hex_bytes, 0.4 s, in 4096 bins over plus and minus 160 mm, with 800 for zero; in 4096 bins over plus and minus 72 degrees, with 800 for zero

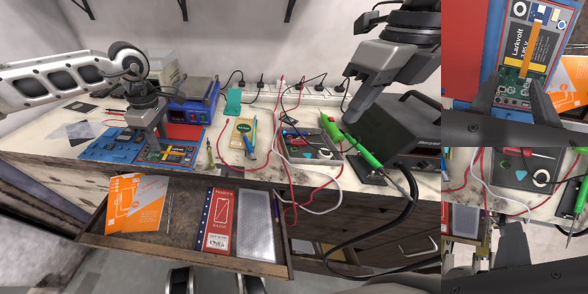R 257 160 248, 0 100 0, 95 0 31, 0. L -179 294 320, 0 100 -1, -14 -1 -99, 40. Base. Head -8 45. Camera 431, 0 71 71, 100 0 0

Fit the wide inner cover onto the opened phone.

800800800800800800FF535E6807C780680480045B800800800800800
